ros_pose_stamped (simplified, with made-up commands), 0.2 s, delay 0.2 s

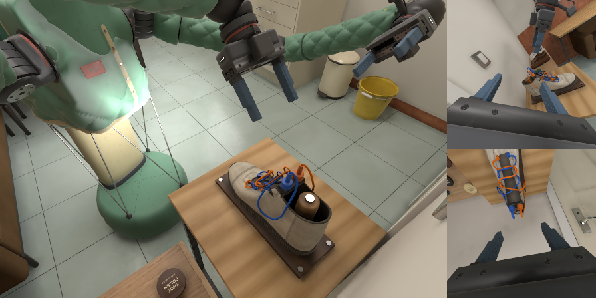R 770 -47 309, 67 -24 -70, 34 94 0, 80. L 895 161 331, -18 -97 -14, -62 22 -76, 80. Camera 905 -391 582, -40 55 -73, 83 56 -4
right_pose: {position: {x: 0.7703, y: -0.0475, z: 0.3090}, orientation: {x: 0.157, y: 0.909, z: -0.067, w: 0.379}}
right_gripper: {position: 0.0798}
left_pose: {position: {x: 0.8952, y: 0.1613, z: 0.3315}, orientation: {x: 0.193, y: -0.729, z: 0.592, w: 0.283}}
left_gripper: {position: 0.0798}

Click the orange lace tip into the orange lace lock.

right_pose: {position: {x: 0.7607, y: -0.0432, z: 0.3195}, orientation: {x: 0.158, y: 0.909, z: -0.067, w: 0.379}}
left_pose: {position: {x: 0.8945, y: 0.1612, z: 0.3315}, orientation: {x: 0.194, y: -0.729, z: 0.592, w: 0.285}}
